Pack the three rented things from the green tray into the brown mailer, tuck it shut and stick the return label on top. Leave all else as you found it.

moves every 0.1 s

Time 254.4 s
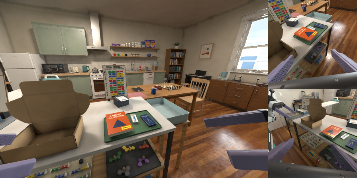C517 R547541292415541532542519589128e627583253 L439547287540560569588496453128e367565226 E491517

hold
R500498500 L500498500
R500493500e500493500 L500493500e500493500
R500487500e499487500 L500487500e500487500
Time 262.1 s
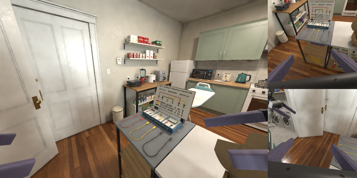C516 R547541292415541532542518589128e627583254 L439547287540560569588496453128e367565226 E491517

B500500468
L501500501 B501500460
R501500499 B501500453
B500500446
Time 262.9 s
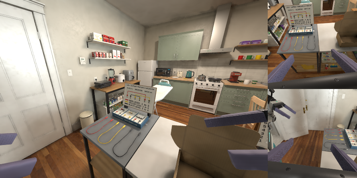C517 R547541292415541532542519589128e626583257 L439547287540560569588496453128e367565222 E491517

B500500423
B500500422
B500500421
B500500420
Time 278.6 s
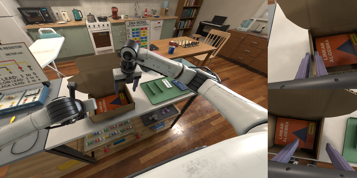C546 R491600343487598516593507536086e569559317 L437608319479581555593500537017e386567248 E483546

R562494528511503502480 L501458494498498497500e495468512
R562495529511503502500 L496463498496495491500e494472505
R560497527511502502496 L493466500493491484500e492481498
R557500527510502501500 L490468501490487477500
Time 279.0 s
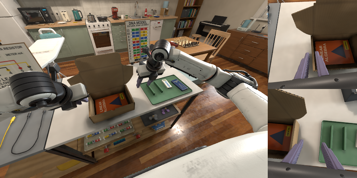C546 R518598355484593533594505533062e596558309 L436591318486586549589489544020e383556250 E483546

R554503527510502501500 L490469502488485473500
R555508531510502502500 L490472503487484469500
R557513534511503502500 L490473504486482466500
R557517536511503502500 L491475506485482466500
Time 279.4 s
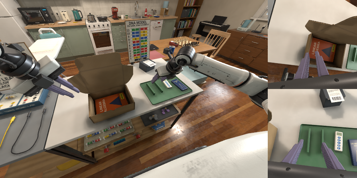C546 R543601369483586548595502531062e615555295 L431577319519593531563464569020e380553246 E483546

R555519535511502502500 L493477508486484468500
R549519533510502501500 L495480510487486471500
R542517529508502501500 L497481513488487473504
R530513521506502501500 L497483518488486472500
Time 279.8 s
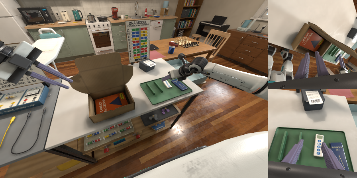C546 R565609384482578560596500528062e623552285 L429568323555581521526459588020e380554247 E483546

R519509513504501501500 L497483523487485471508
R509505507 L496483527486483469500
R503502502501501500500 L494483529486482467508
L493485529486482469500
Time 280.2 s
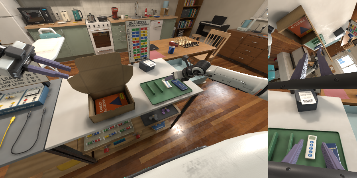C546 R570612387482576563596500527062e624552283 L427560335582551524486477596031e384557251 E483546

L493487526488484473504
L495490520492488479500
L496494514494492486500
L498497507497496493500
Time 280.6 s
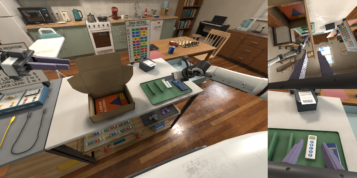C546 R570612387483575563596500527062e624552283 L424555344590527535464499593035e387560253 E483546

hold
L500500500
hold
R500501501
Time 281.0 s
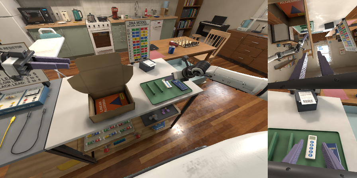C546 R570612387483575563596500527062e624552283 L424555344590525536463500593035e387561253 E483546

R499509505
R498519509
R498525509
R498526508e492509507
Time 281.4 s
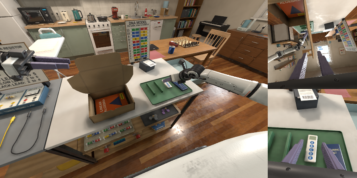C546 R569621391482576563596500527062e622556286 L424555344590526536463500593035e387561252 E483546

R499523506
R499517504
R500511501
hold
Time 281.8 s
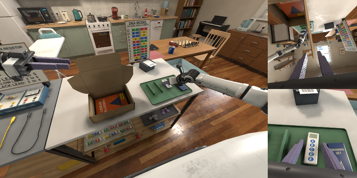C546 R569627392482575563596500527062e619559288 L424556344590526536463500593035e387561252 E483546

hold
R500500500500500500460
R500500500500500500460
R500500500500500500460
hold
R500500500500500500460
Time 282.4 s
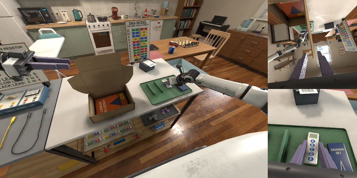C546 R569627392482575563596500527039e619559288 L424556344590526536463500593035e387561253 E483546

R500500500500500500461
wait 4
R497479499
R493461497
R487462493500499500500
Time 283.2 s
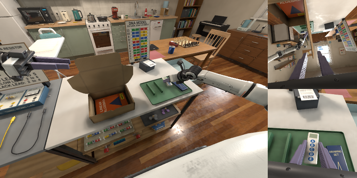C546 R567619391483575563596500527039e621557287 L424556344590526536463500593035e387561252 E483546

R480472488500498500500
R470478480500497500500
R461480472500496500500
R453483466500494500500
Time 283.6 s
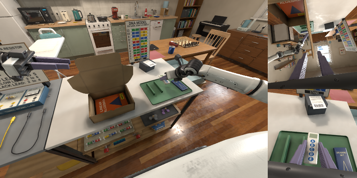C546 R554608383480575563595499531039e621555287 L424556344590526536463500593035e387561252 E483546

R447485462499493500500
R443487460499492500500
R440488460500492500500e481510519
R439491461500492501500
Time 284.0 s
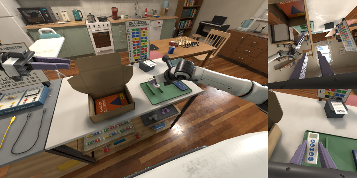C546 R533602367474575560592499540039e615559293 L424556344590526536463500593035e387561253 E483546

R439494464499492501500 L500500500
R440497470499493500500
R440499476500493500500
R435502481500493500500
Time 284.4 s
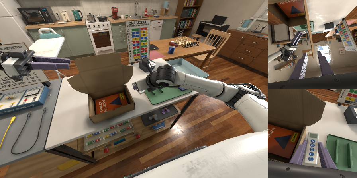C546 R506600352467576557587500550039e598567304 L424555344590526536463500593035e387561253 E483546

R433505484500493501500e442513521
R443504488500494501500e451507515
R459503493500496501500
R480502497
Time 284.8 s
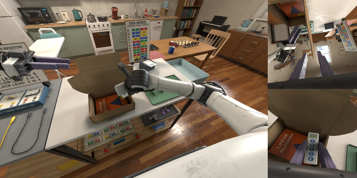C546 R480601346462576553582500558039e576571311 L424556344590526536463500593035e387561252 E483546

R495500499500499500500
R500500500
hold
hold
hold
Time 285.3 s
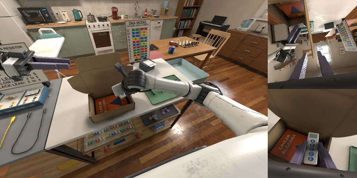C546 R477602346462576553581500559039e575571311 L424556344590526536463500593035e387561252 E483546

R499515500
R497532499
R496540498
R496540498501501501500
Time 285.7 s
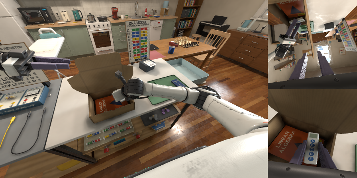C546 R476613345462576553581500559039e575576308 L424556344590526536463500593035e387561252 E483546

R498531499
R500519500500500500517
R500508500
R500503499
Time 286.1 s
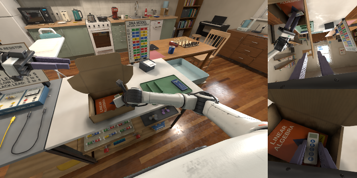C546 R475623345462575554581500558039e575581306 L424556344590526536463500593035e387561253 E483546

hold
hold
hold
R501478499
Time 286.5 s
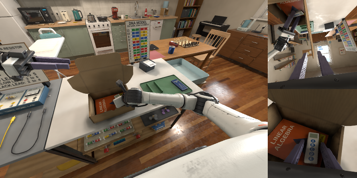C546 R475622345462576553581500558056e575581306 L424556344590526536463500593035e387561252 E483546

R503457498
R507455496500500500503e502480512
R513464495500500500507
R523474500500501500500
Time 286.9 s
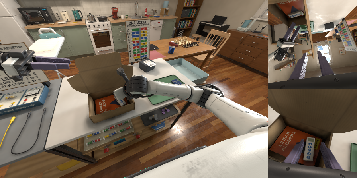C546 R478605343462575554581500558056e577573310 L424555344590526536463500593035e387561253 E483546

R533483508500501500512
R544489515500502499500
R553491519499502499505
R559492522499502500500
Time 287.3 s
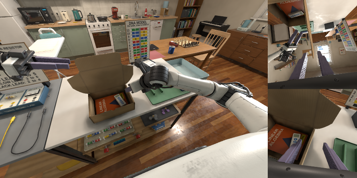C546 R501599350464576554583500556073e594567306 L424555344590526536463500593035e387561253 E483546

R563494523500503500506
R565496524500503500500
R564497524500503500503e546470466
R560498522500503500500
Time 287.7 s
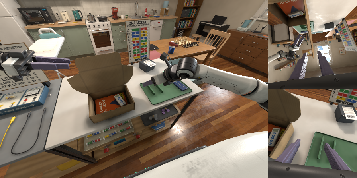C546 R529597361466575556585500552082e617556292 L424555344590526536463500593035e387561253 E483546

R557500520500503500500
R558504521
R561509521500502499500
R564514522500503500500
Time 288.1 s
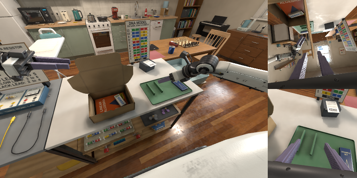C546 R555600370468576557587500549082e628545279 L424556344590526536463500593035e387561253 E483546

R565517522500503500500
R563518522500503500500
R560518520500503499500
R553518518501503499500
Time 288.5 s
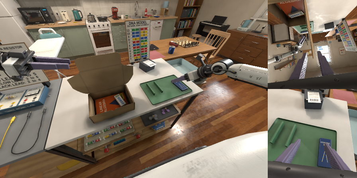C546 R583607380470576558589500545082e631540273 L424556344590526536463500593035e387561252 E483546

R544516515
R532512511
R520508507500501499500
R510503503
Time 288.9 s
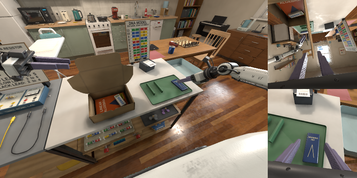C546 R594612384471575559590500544082e631542274 L424556344590526536463500593035e387561252 E483546

hold
hold
hold
R498510504500500500496
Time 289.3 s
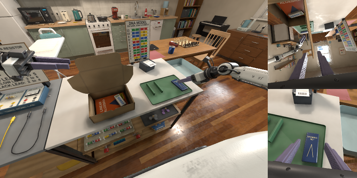C546 R595612384472575559590499544082e631542274 L424556344590526536463500593035e387561253 E483546

R496520508500500500494
R495526509
R497526508
R498522505500501500500
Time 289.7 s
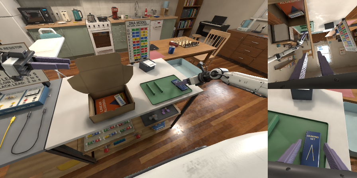C546 R594622388471576559590500544076e628548278 L424556344590526536463500593035e387561252 E483546

R498517503
R499510502
hold
hold
R501499500500500500460
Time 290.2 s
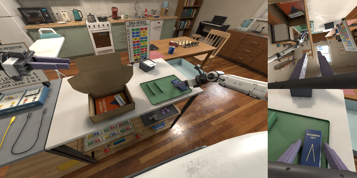C546 R593627389472576559590500543076e627551279 L424556344590526536463500593035e387561253 E483546

R500500500500500500460
R500500500500500500460
hold
hold
R500500500500500500460
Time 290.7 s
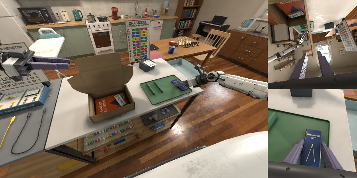C546 R593627388472576559590500544059e627551279 L424556344590526536463500593035e387561253 E483546

R501500500500500500490
R500500500500500500490
R500500500500500500490
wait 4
R498480499
R494463498
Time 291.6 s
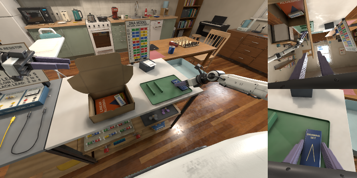C546 R593624388472576559590500544059e628550278 L424556344590526536463500593035e387561252 E483546

R489463496
R482475493
R475481490500499500500
R466483486500498500500
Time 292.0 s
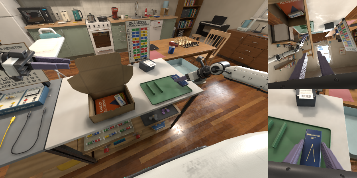C546 R585611385472576559590500544059e629545276 L424556344590526536463500593035e387561252 E483546

R458485482500498500500
R452486480500498501500
R447488478500497501500
R442489476500497501500e494506511
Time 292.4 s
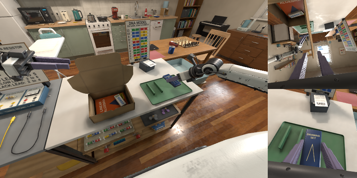C546 R564605376470575558588499547059e629545277 L424556344590526536463500593035e387561253 E483546

R439490474500497500500
R437491473500497500500
R436493473499497501500
R436494474499497501500
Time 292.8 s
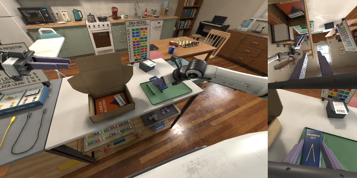C546 R540602366468575557587499550059e623552286 L424555344590526536463500593035e387561253 E483546

R438495475500497500500
R440497475500497500500e462523532
R442498477500497501500e458519530
R444499478500497501500
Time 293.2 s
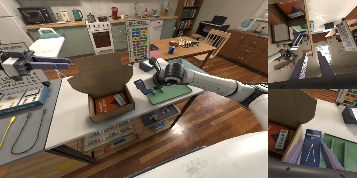C546 R510600354465576555584500554059e606563300 L424555344590526536463500593035e387561252 E483546

R441501479500497500500
R437502480500498500500
R434502480500498500500
R434502481500498501500
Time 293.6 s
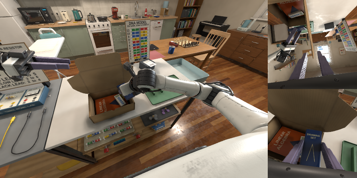C546 R482600344464576554583499556059e579571310 L424556344590526536463500593035e387561252 E483546

R440503483500498501500
R448502486
R461501490500498501500
R475501494
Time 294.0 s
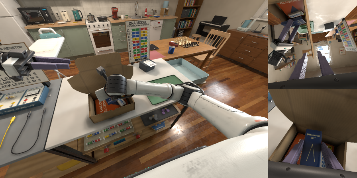C546 R461602338462576553582500558059e556573312 L424556344590526536463500593035e387561252 E483546

R488500497
R497500499
hold
hold
